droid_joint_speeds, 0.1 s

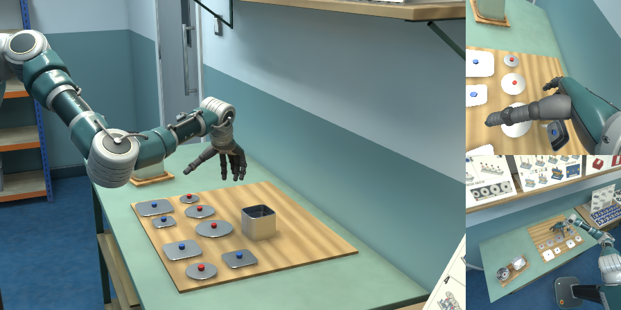R joints -47 37 63 101 70 -71 -20, 200 -590 965, -12 8 -99, 95 -28 -14, 96, tips 90 -16 93, 21 101 125, 6 140 114, -13 96 122, -38 67 109. Torso joints 826. Base. Camera -1221 -682 1510, 95 4 -32, 3 -100 -2

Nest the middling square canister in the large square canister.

[-0.09, -0.06, 0.24, -0.42, 0.24, -0.02, -0.56, 0.00, -0.014, 0.000, 0.016, 0.000, 0.000, 0.000, 0.000, 0.000, 0.000, 0.000, 0.000, 0.000, 0.008, -0.022, -0.013, 0.000, 0.000, 0.000, 0.00]
